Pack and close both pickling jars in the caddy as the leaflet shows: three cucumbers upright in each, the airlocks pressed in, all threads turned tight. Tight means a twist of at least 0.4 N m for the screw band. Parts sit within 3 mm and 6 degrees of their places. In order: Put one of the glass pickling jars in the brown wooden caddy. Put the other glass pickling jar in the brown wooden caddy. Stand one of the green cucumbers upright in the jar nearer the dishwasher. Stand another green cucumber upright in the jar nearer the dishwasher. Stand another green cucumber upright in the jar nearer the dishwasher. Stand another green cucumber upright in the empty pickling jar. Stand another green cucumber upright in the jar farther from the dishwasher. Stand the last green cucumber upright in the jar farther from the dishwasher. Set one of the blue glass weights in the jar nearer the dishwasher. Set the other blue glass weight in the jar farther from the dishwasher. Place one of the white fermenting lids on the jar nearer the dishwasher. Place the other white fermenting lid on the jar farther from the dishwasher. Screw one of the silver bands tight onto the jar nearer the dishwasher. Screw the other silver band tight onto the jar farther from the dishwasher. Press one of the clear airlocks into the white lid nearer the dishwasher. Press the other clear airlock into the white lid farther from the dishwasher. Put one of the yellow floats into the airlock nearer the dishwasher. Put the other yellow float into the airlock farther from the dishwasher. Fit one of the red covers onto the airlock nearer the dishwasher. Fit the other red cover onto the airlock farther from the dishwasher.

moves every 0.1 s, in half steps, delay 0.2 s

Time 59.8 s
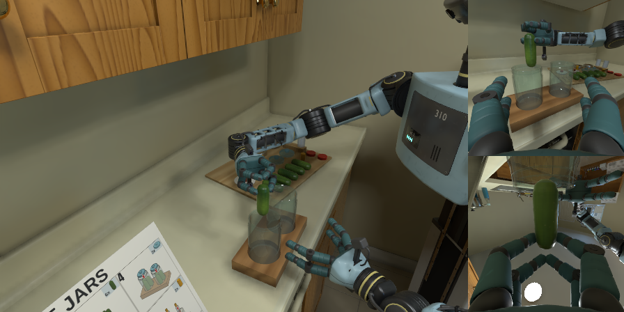C526 R514600402526500403597499526023t518481630i519520631m481506627r481493627e568593490 L542620379446500584584500554112t519566631i519434631m481434631r481566631e623584289

R504550500
R503536501
R503522501
hold
hold
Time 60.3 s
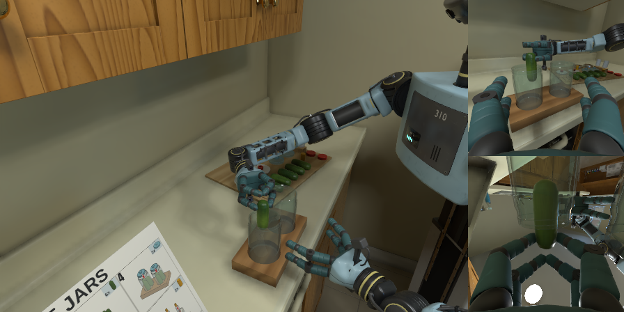C526 R514609402526500403597499526023t518481630i519520631m481506627r481493627e569595487 L542620379446500584584500554112t519566631i519434631m481434631r481566631e623584289

R503498503
hold
hold
hold
Rt500505499i500491497m500498499r500502499
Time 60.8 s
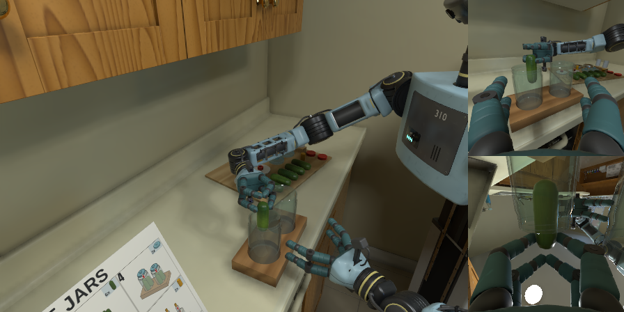C526 R514609402526500403597499526023t518481630i519520631m481506627r481493627e569596487 L542620379446500584584500554112t519566631i519434631m481434631r481566631e623584289

Rt500501500i500501500m500501500r500501500
Rt500498500i500502500m500502500r500498500
Rt500496500i500504500m500504500r500496500
Rt500489500i500509500m500514502r500486502
Rt500479500i500521500m500525504r500475504
Rt500473501i500530500m500533505r500467505
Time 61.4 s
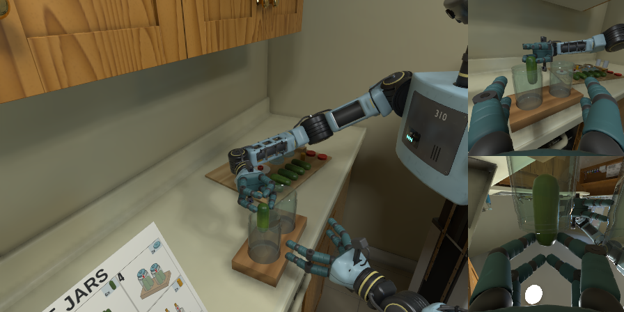C526 R514609402526500403597499526030t518477631i519524631m481509627r481490627e569596487 L542620379446500584584500554112t519566631i519434631m481434631r481566631e623584289

Rt500468500i500532500m500545502r500455502
Rt500477500
hold
Rt500494499i500508499m500511498r500490498
R503496503r500495499
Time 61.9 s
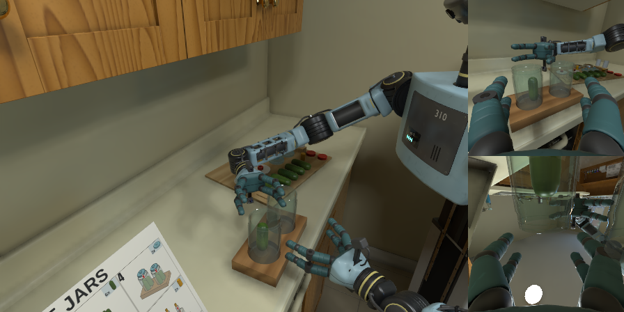C526 R514609402526500403597499526106t518438632i519560632m481559633r481441632e569596487 L542620379446500584584500554112t519566631i519434631m481434631r481566631e623584289

R505484507
R505472513502498499500t500506500i500494500m500494500r500506500
R511474528506496500500t500512500i500488500m500488500r500512500
R515482541512494502500t500512500i500488500m500488500r500512500
R519492553519490503500t500511500i500489500m500489500r500511500
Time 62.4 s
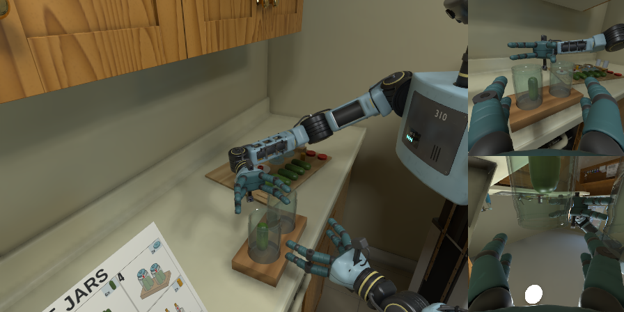C526 R515606403526502404596499526103t518440631i519560631m481560632r481440632e569595489 L542620379446500584584500554112t519566631i519434631m481434631r481566631e623584289

R519498557526486505500t500512500i500489500m500489500r500511500
R519500557533482506500t500512500i500489500m500489500r500511500
R521502556538478508500t500511500i500489500m500489500r500511500
R520500554541476509500t500512500i500489500m500489500r500511500
R521500556541476511500t500512500i500489500m500489500r500511500
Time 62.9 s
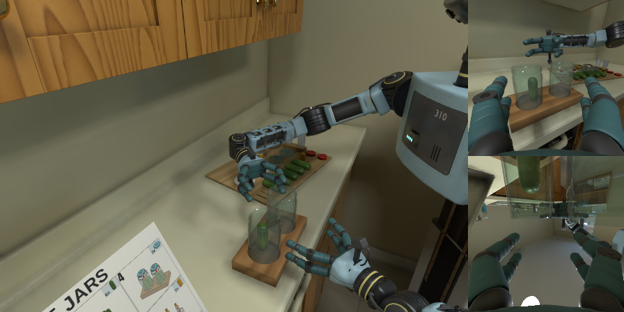C526 R518606414535519408594496534068t518459631i519543631m481544631r481457631e569589497 L542620379446500584584500554112t519566631i519434631m481434631r481566631e623584289

R520500554541476511500t500511500i500488500m500489500r500511500
R518500555541476511500t500505500i500490500m500489500r500510500
R520498554542476513500t500503500i500495500m500495500r500505500
R520498554542476513500t500502499i500498499m500498499r500502499
R519498553541478516500t500506498i500493498m500494498r500507498
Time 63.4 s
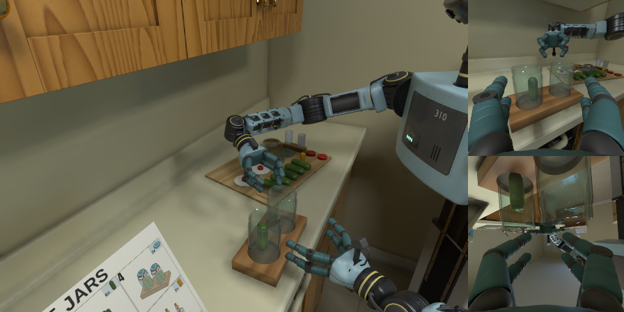C526 R522607425546546424588491547041t518472631i519529631m481529632r481471632e566580500 L542620379446500584584500554112t519566631i519434631m481434631r481566631e623584289

R519500553541478516500t500501500i500499500m500499500r500501500
R521500552540476518500t500502500i500495499m500494499r500505499
R521502552540476518500t500498501i500501501m500500501r500499501
R521506552540476518500
R520508550538476519500
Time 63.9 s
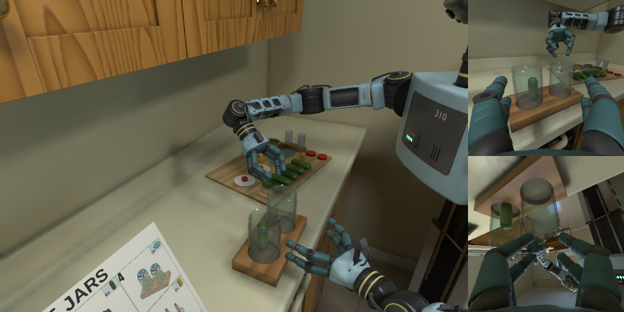C526 R525608435549568445582487556034t518475631i519525630m481525631r481475631e566572503 L542620379446500584584500554112t519566631i519434631m481434631r481566631e623584289

R520514550538478519500m500501500
R520518550539478521500
R522526549537478522500
R523534551537476522500
R522540549536476524500
